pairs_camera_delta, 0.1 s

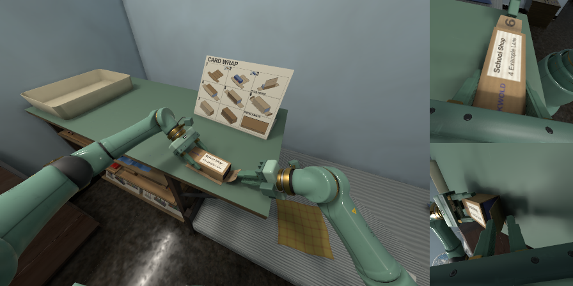R 95 113 469, -69 10 71, 49 79 36, 20. L -45 64 541, 69 72 10, -53 60 -60, 62. Base. Camera 456, 0 -71 -70

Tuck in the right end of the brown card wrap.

R: position x=+7 y=+4 z=-1 rotation rx=-0.1 ry=+0.0 rz=-0.1 | L: position x=+0 y=+0 z=+0 rotation rx=-0.1 ry=-0.1 rz=+0.2 grip=-4 | base forward=+0 left=+0 turn_left=+0.0
